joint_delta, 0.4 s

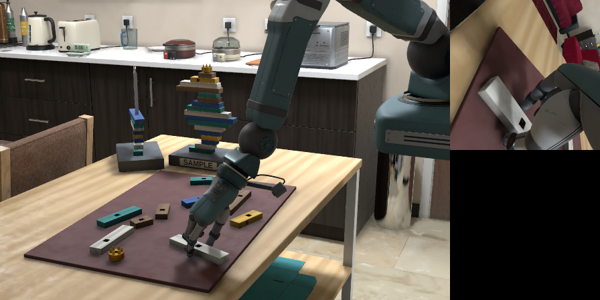R joints -51 52 110 -23 -29, 412 433 23, 31 -9 -95, 27 96 0, 24, tips 15 20 124, 15 74 125, 6 44 74. Torso joints 688. Base. Camera -113 1377 526, 43 -86 -27, -90 -44 -1

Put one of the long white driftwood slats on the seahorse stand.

R500500500500500490t500507500i500493500m500500500 B500500500
